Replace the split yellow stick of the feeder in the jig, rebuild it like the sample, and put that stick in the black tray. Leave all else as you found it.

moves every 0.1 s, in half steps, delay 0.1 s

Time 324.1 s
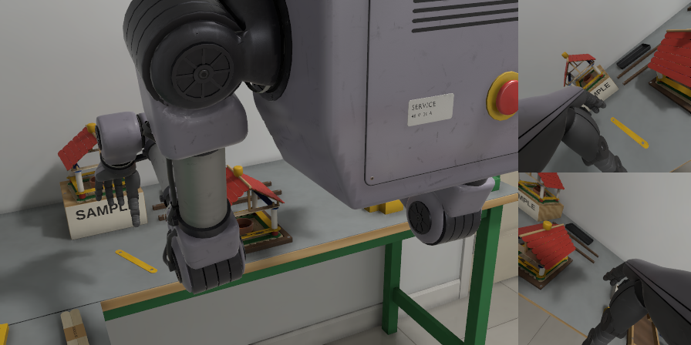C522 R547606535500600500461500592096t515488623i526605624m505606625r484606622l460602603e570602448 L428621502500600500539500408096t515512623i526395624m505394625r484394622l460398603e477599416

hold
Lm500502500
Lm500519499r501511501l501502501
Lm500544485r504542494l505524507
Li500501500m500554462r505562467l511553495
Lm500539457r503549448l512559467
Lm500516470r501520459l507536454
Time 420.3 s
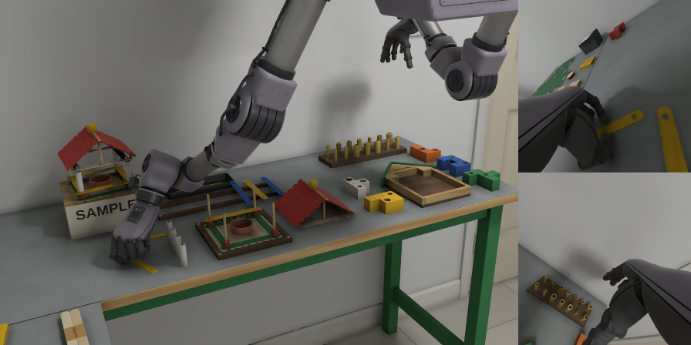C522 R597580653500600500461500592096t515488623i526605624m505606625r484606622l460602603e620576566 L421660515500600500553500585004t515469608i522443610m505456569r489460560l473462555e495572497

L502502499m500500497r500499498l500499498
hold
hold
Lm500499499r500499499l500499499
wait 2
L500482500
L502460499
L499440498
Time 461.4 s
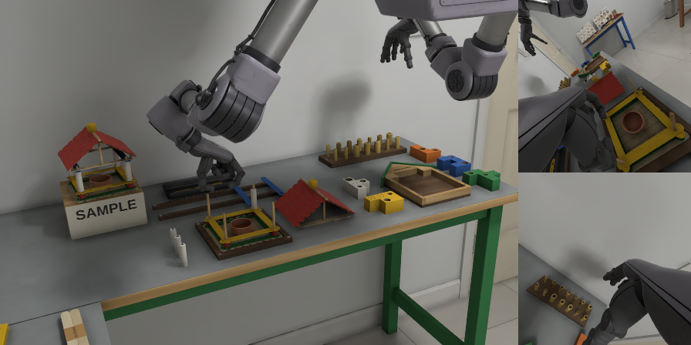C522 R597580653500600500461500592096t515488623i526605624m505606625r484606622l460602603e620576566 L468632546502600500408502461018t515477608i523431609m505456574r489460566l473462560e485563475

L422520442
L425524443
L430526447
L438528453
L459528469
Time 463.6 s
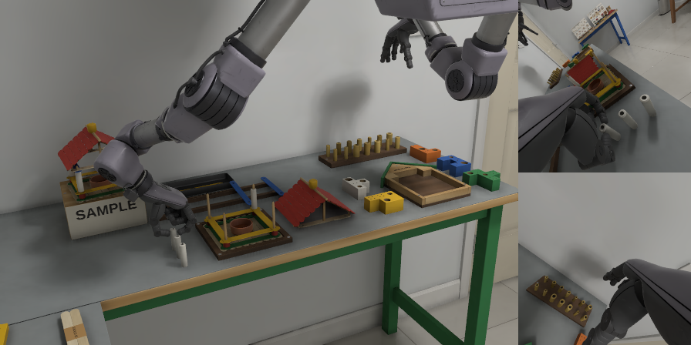C522 R597580653500600500461500592096t515488623i526605624m505606625r484606622l460602603e620576566 L444650527500600500408500461005t515470609i522442610m505456574r489460566l473462560e478560485

Lt500496500i499505500
Lt500499499i500501499
Lt501499498i500501498m500500498r500500498l500500498
Lm500500497r500500497
Lt501497499i500503499m500500497l500500497
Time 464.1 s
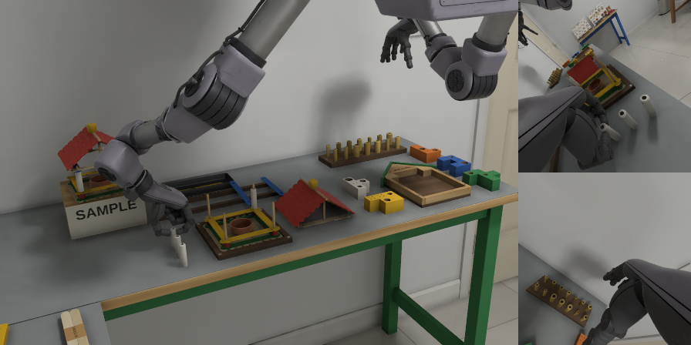C522 R597580653500600500461500592096t515488623i526605624m505606625r484606622l460602603e620576566 L444650527500600500408500461003t515469608i522445610m505456574r489460565l473462559e478560485

Lm500500497r500499498
hold
L500498500
L500484500
L502466503
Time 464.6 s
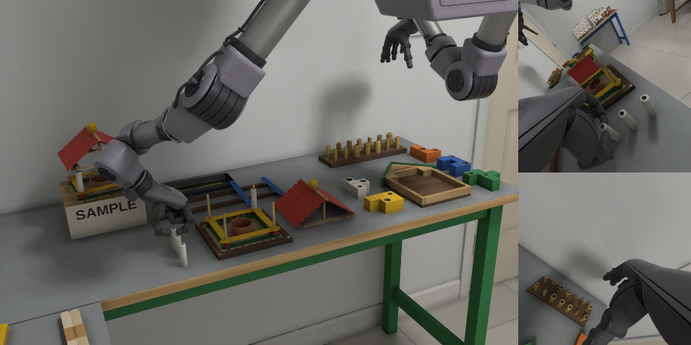C522 R597580653500600500461500592096t515488623i526605624m505606625r484606622l460602603e620576566 L444650527500600500408500461003t516468608i522445610m505456570r489459562l473462556e478560485

L512450519
L526440535
L538434547
L544434553
L547438558
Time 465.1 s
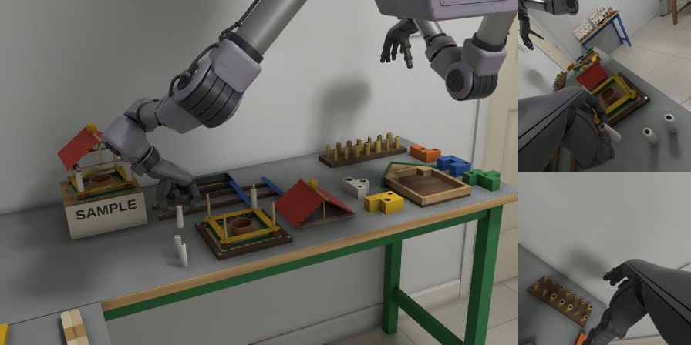C522 R597580653500600500461500592096t515488623i526605624m505606625r484606622l460602603e620576566 L449636534500600500408500461002t516468608i522445610m505456569r489459562l473462556e476555475

L548442559
L542454554
L536470546
L523492530
L514506515499502498500
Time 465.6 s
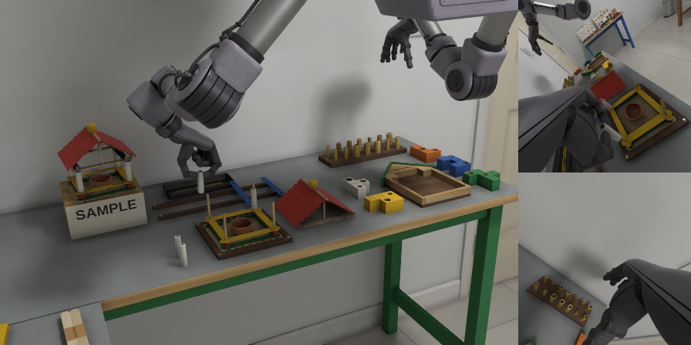C522 R597580653500600500461500592096t515488623i526605624m505606625r484606622l460602603e620576566 L461623548500600500408500461002t516468608i522445610m505456569r489459562l473462556e477556475

L506508506
L501504502
hold
hold
hold
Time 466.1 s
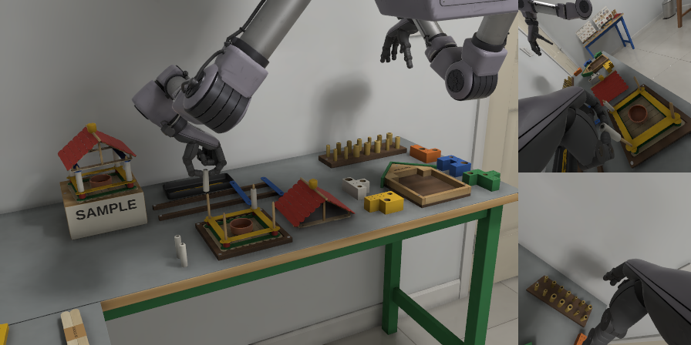C522 R597580653500600500461500592096t515488623i526605624m505606625r484606622l460602603e620576566 L462624551501600499408500461002t516468608i522445610m505456569r489459562l473462556e479559478

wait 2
L500504500501500497500
L501508502501500494500
L501512502
L501516502
L500530500
L500544500
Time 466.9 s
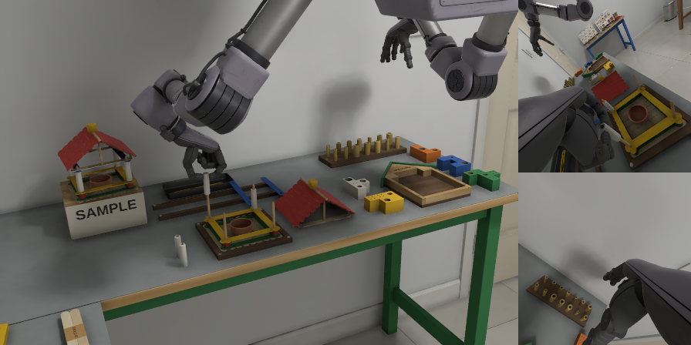C522 R597580653500600500461500592096t515488623i526605624m505606625r484606622l460602603e620576566 L463626551503600500408503461002t516468608i522445610m505456569r489459562l473462556e480560479

L500560500
L500564500
L500550500
L500532500
L500516500
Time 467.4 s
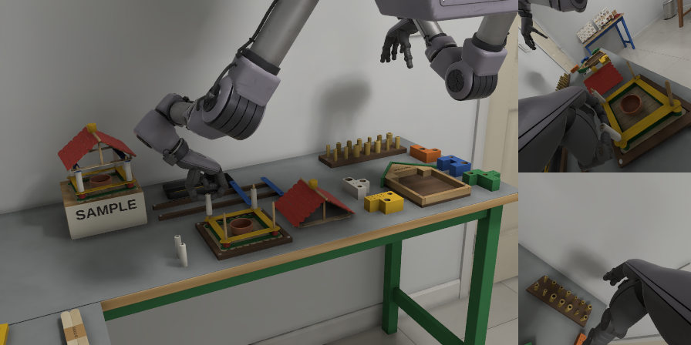C522 R598580653500600500461500592096t515488623i526605624m505606625r484606622l460602603e620576566 L463640551503600500408503461002t516468608i522445610m505456569r489459562l473462556e486566487

L500504500
hold
hold
hold
Lt500498500r500500499
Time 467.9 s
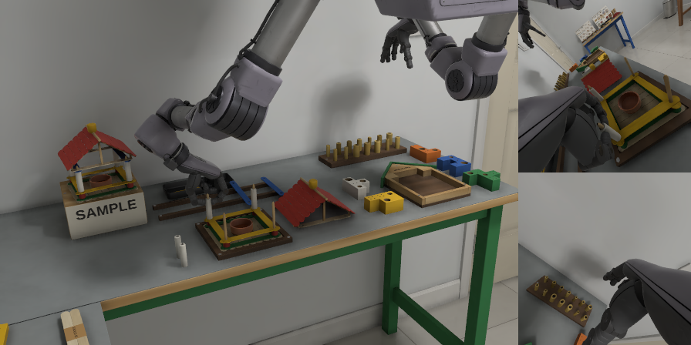C522 R597580653500600500461500592096t515488623i526605624m505606625r484606622l460602603e620576566 L463642551503600500408503461002t516468608i522445610m505456569r489459562l473462556e486566488

Lt500499500i500501500r500500499
Lt500501500i500499500r500500501
Lr500500501
Lt500501500i500499500
Lt500501500i500499500
Lt500504500i500497500
Lt500506500i501492500m500500501r500500501l500500501
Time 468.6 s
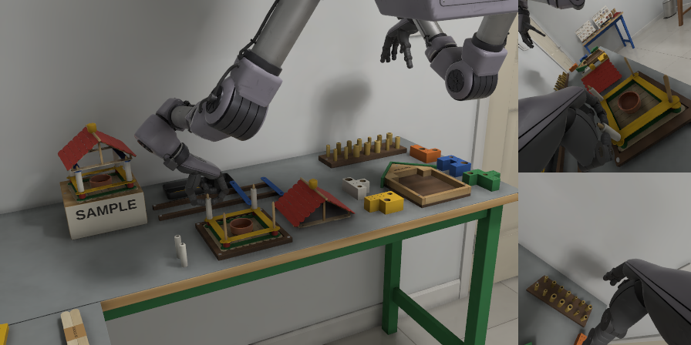C522 R597580653500600500461500592096t515488623i526605624m505606625r484606622l460602603e620576566 L463642551503600500408503461005t515470608i522444610m505456569r489459562l473462556e486566488

Lt500508501i501488500m500500503r500501502l500500502
Lt500505500m500500504r500501503l500500502
Lt500502500l500500502
Lt500499500m500500502
L500496500
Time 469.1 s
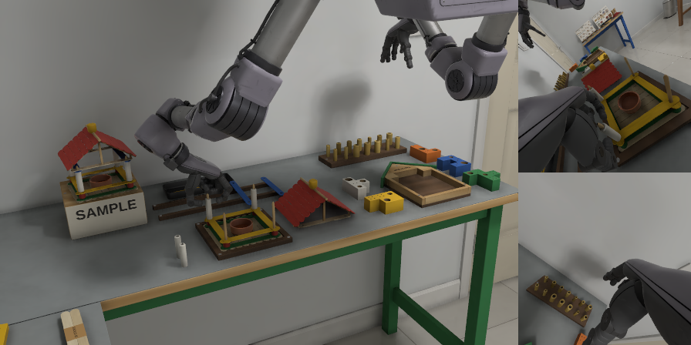C522 R597580653500600500461500592096t515488623i526605624m505606625r484606622l460602603e620576566 L463642551503600500408503461019t515478609i523431610m505456573r489460565l473462558e486566488

L500482500t500499500
L500466500
L499452498
L497448495
L490460480
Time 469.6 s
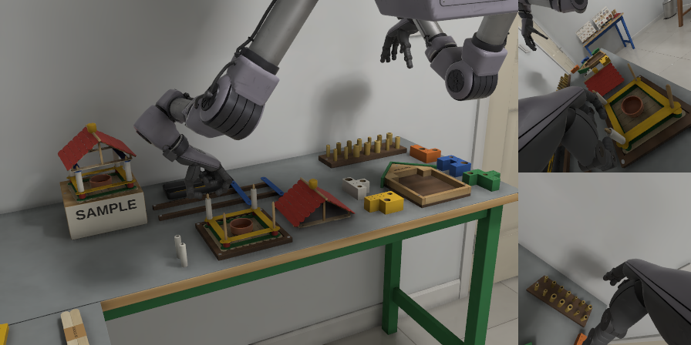C522 R597580653500600500461500592096t515488623i526605624m505606625r484606622l460602603e620576566 L463634551503600500408502461018t515476609i523431610m505456574r489460566l473462559e483563482

L481480462
L471498438500498500500
L463512422501498502500
L460522412499500503500
L459528415
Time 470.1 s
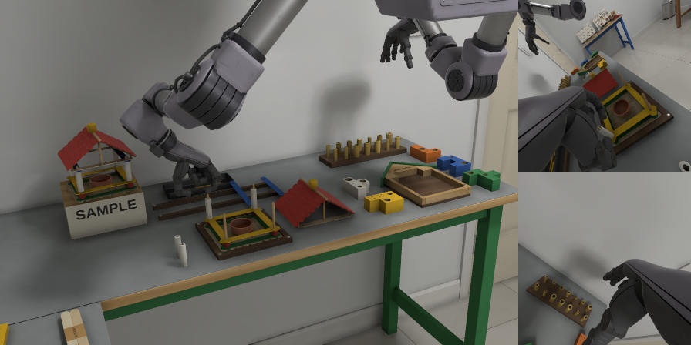C522 R597580653500600500461500592096t515488623i526605624m505606625r484606622l460602603e620576566 L457631538502600500408502461018t515476609i523431610m505456574r489460566l473462559e476554472

L463534422501500502500
L469538435
L480538456
L492530479
L496516493
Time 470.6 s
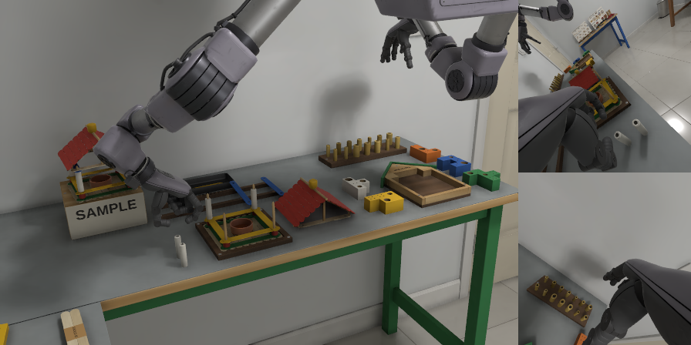C522 R597580653500600500461500592096t515488623i526605624m505606625r484606622l460602603e620576566 L448640519501600500408501461018t515476609i523431610m505456574r489460566l473462559e474550467

hold
L500500500
hold
hold
hold
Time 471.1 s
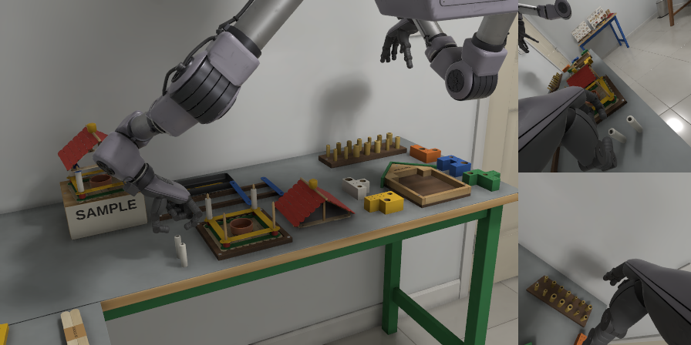C522 R597580653500600500461500592096t515488623i526605624m505606625r484606622l460602603e620576566 L447642518501600500408501461018t515476609i523431610m505456574r489460566l473462559e475552469

hold
L502522499499500503500t500497500i500504500
L503542501t500495500i499505500
L506538501i499505500
L501522502i499505500
L500510500i499505500
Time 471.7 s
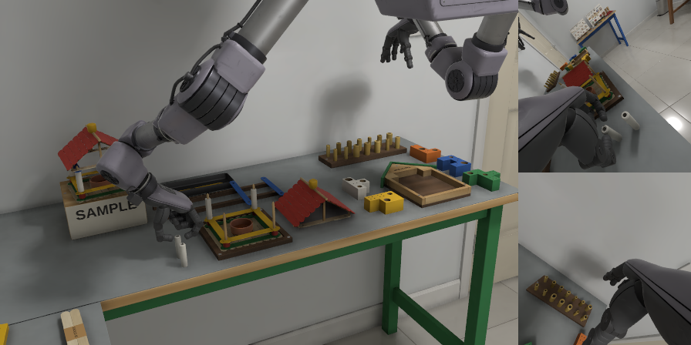C522 R598580653500600500461500592096t515488623i526605624m505606625r484606622l460602603e620576566 L448649518500600500408500461011t515472609i522436610m505456574r489460566l473462559e478556473

L500504500t500498500i499505500
Lt500497500i499505500
Lt500496500i499505500
Lt500496500i499506500
Lt500498499i500503499
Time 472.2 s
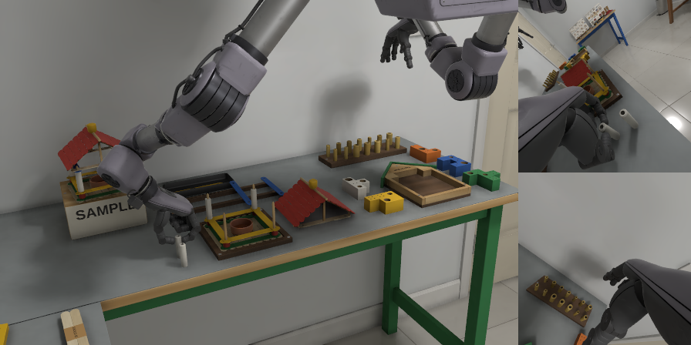C522 R597580653500600500461500592096t515488623i526605624m505606625r484606622l460602603e620576566 L448650518499600500408499461004t515469609i522444610m505456574r489460566l473462559e478557474

Li500502498m500500499
Lm500500497r500500498l500500498
Lr500500497
Lm500500497l500500498
hold
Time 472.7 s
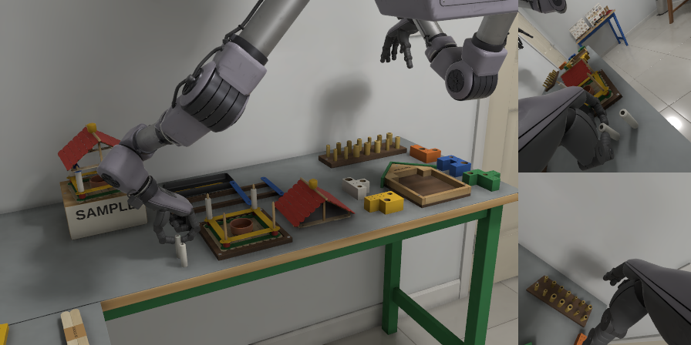C522 R597580653500600500461500592096t515488623i526605624m505606625r484606622l460602603e620576566 L448650518499600500408499461003t515468608i522445610m505456572r489460564l473462558e478557474

hold
L500480500m500500499r500499499l500499499
L503458501
L510438501
L525424506
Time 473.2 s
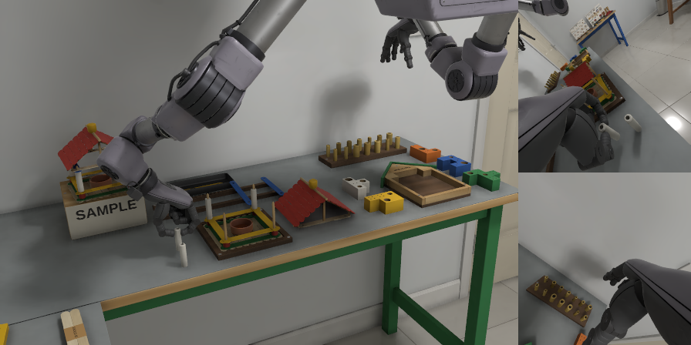C522 R597580653500600500461500592096t515488623i526605624m505606625r484606622l460602603e620576566 L449642519499600500408499461003t515468608i522445610m505456569r489459562l473461556e476551467

L546420514
L566426520
L583440524
L590454527501500497500
L595466528
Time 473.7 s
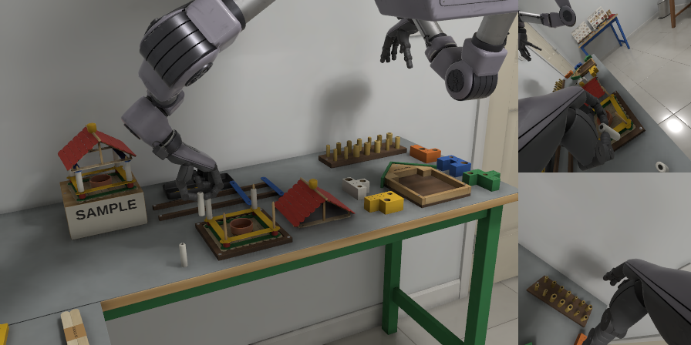C522 R597580653500600500461500592096t515488623i526605624m505606625r484606622l460602603e620576566 L464625523499600499408499461003t515468608i522445610m505456569r489459562l473461556e468534456

L598472529
L598484529
L601492530
L595502528
L581510525
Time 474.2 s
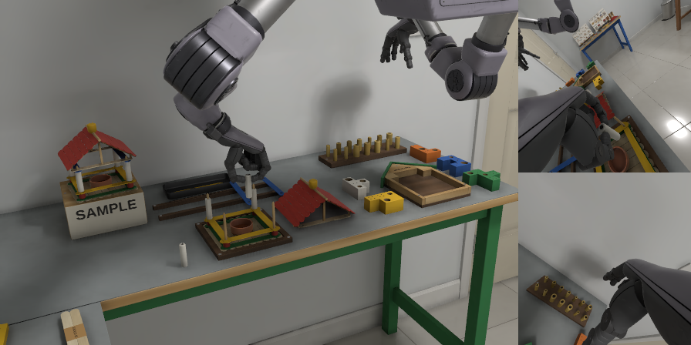C522 R598580653500600500461500592096t515488623i526605624m505606625r484606622l460602603e620576566 L491620531500600500408499461003t515468608i522445610m505456569r489459562l473461556e477541450

L556516519
L531520512
L509514504
hold
hold
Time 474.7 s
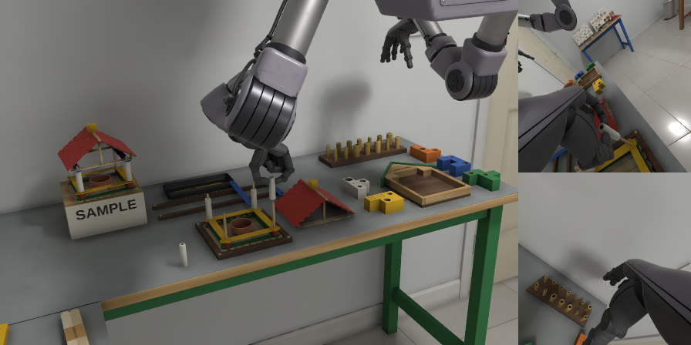C522 R598580653500600500461500592096t515488623i526605624m505606625r484606622l460602603e620576566 L502624535500600500408500461003t515468608i522445610m505456569r489459562l473461556e498559452

hold
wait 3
L502504499
L503508501
L503512501
L501516502
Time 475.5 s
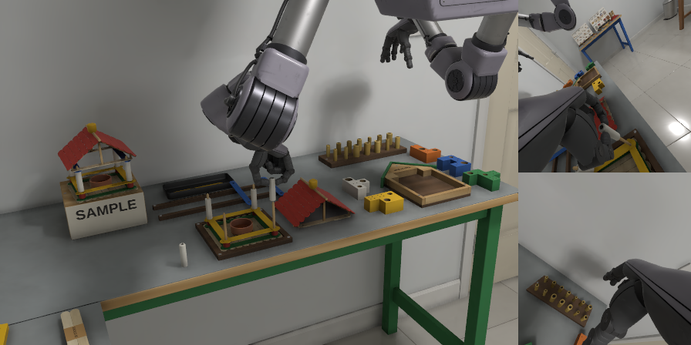C522 R597580653500600500461500592096t515488623i526605624m505606625r484606622l460602603e620576566 L502624534500600500408500461003t515468608i522445610m505456569r489459562l473461556e499559452

L500530500
L498544501
L500558500
L500566500
L502552499
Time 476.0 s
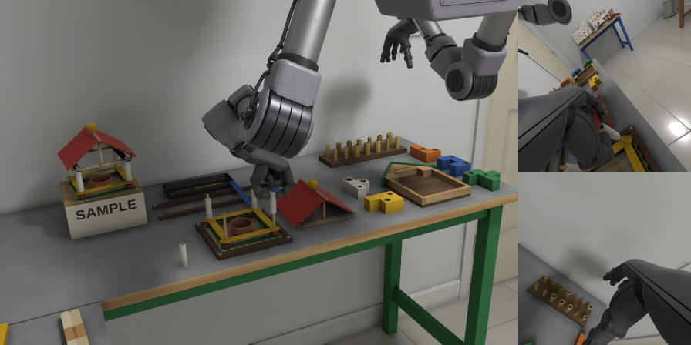C522 R597580653500600500461500592096t515488623i526605624m505606625r484606622l460602603e620576566 L502634535500600500408500461003t515468608i522445610m505456569r489459562l473461556e506565456

L502532499
L500514500
L500506500500500500500
L500500500
hold
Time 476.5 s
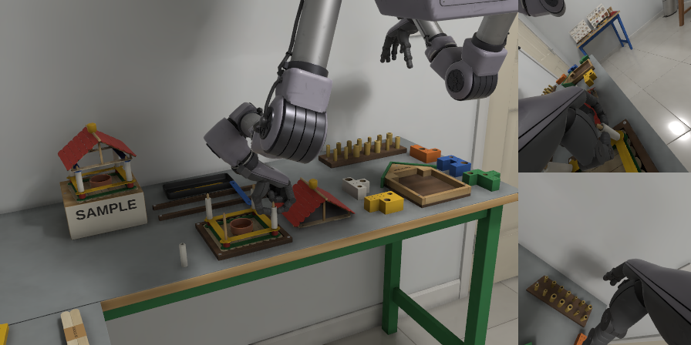C522 R597580653500600500461500592096t515488623i526605624m505606625r484606622l460602603e620576566 L502642534500600500408500461003t515468608i522445609m505456569r489459562l473461556e510568459

Li500501499
Lt500499500i500501500
Lt500501500i500499500
hold
Lt500501500i500499500
Lt500502500i500499500
Lt500503500i500497500
